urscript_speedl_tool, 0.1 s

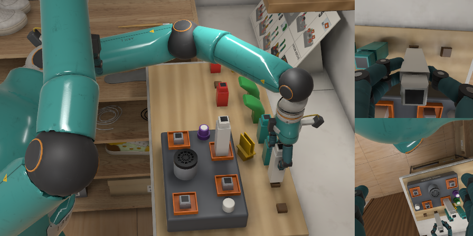R -181 629 699, 0 100 0, 14 0 99, 126, tips 0 -75 146, 12 74 147, -12 74 147. L 245 912 774, 0 100 0, 7 0 -100, 26, tips 0 22 145, 12 -21 146, -12 -21 147. Base. Camera 1030, 0 71 71, 100 0 0

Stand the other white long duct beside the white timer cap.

speedl(in_tool([0.000, 0.000, 0.000, 0.00, 0.00, 0.00]), a=5) # right
rq_move(0) # right
set_thumb([0.000, 0.000, 0.000]) # right
set_index([0.000, 0.000, 0.000]) # right
set_middle([0.000, 0.000, 0.000]) # right
speedl(in_tool([-0.150, 0.046, -0.134, 0.00, 0.00, 0.00]), a=5) # left
rq_move(232) # left
set_thumb([0.000, 0.000, 0.000]) # left
set_index([0.000, 0.000, 0.000]) # left
set_middle([0.000, 0.000, 0.000]) # left
set_base([0.000, 0.000, 0.00])
